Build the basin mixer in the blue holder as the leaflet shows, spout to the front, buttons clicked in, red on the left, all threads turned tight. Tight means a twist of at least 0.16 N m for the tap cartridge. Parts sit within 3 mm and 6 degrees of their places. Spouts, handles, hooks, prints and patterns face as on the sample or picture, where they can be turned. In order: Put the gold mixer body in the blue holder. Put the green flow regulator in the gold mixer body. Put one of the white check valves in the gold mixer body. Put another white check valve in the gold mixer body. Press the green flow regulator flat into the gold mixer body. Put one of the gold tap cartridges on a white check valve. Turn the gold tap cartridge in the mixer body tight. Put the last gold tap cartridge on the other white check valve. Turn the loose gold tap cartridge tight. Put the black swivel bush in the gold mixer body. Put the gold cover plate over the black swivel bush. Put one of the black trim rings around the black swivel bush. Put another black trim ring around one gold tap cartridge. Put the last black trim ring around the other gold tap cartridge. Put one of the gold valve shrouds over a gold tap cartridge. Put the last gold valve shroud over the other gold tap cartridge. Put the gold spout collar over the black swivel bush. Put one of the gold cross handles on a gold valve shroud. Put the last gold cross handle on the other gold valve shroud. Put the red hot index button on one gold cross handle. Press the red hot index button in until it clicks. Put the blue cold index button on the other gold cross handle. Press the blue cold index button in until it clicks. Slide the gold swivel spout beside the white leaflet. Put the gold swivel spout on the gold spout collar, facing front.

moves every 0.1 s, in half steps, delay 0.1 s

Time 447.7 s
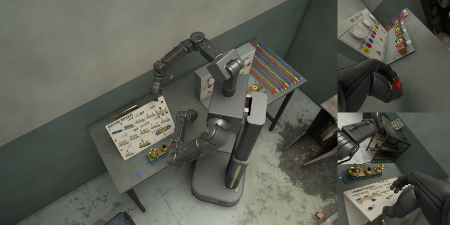C558 R456850489501600501454501411039t513513605i520565605m505565605r492534555l482533550e523801556 L511903475500600501440501420017t513477604i520447605m505447605r492466548l482466544e484853384

L429450397
L422456399498494499500
L415462404
L409468409500494500500
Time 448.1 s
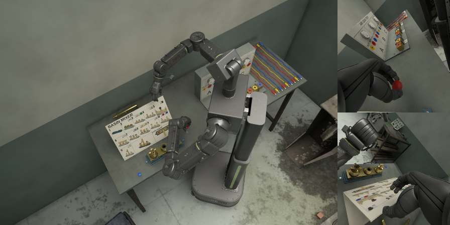C558 R456850489501600501454501411039t513513605i520565605m505565605r492534555l482533550e523801556 L499894457500600502443501418017t513477604i520447605m505447605r491466548l482466544e480844365

L404474415500494500500
L397482420500494500500
L393488425500494500500
L391494428
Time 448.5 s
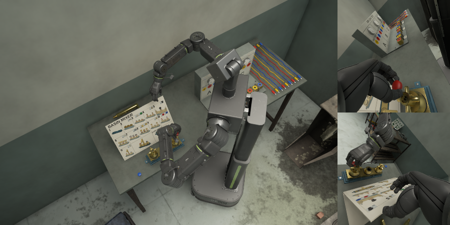C558 R456850489501600501454501411039t513513605i520565605m505565605r492534555l482533550e523801556 L480890441500600502446502416017t513477604i520447605m505447605r491466548l482466544e480835352

L388498431499494502500
L387500433
L388502436499494502500
L391502438e486484504
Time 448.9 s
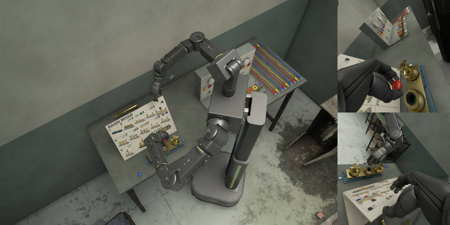C558 R456850489501600501454501411039t513513605i520565605m505565605r492534555l482533550e523801556 L461889429500600502448502414017t513477604i520447605m505447605r491466548l482466544e480829346

L397506440500496500500e481482511
L421516452
L447522468
L474518484
